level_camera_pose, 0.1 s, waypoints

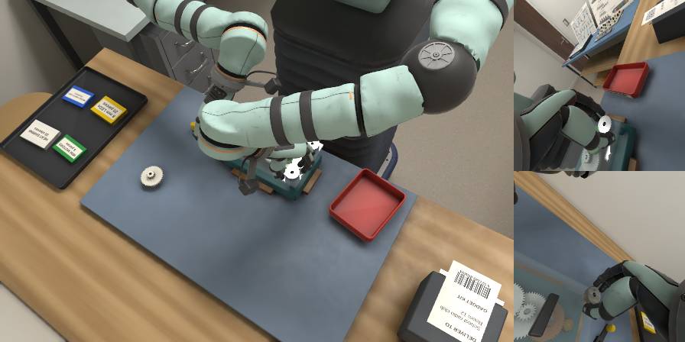R -137 637 455, 0 100 -1, -80 0 -60, 31, tips 13 17 104, 18 61 106, 3 61 105. L 4 637 362, 1 100 0, -93 0 -37, 31, tips 12 -18 104, 18 -61 106, 3 -61 105. Base. Camera 1558, -8 86 50, 100 10 0
R466659364500600499420500440031t500500500i500500500m500500500 L501659341501600500407500463031t500500500i500500500m500500500 B500500500

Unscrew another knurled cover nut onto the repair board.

R466660364500600500420500440026t500505500i499494499m500496500 L501659341500600500407500462026t500496501i500506500m500505500
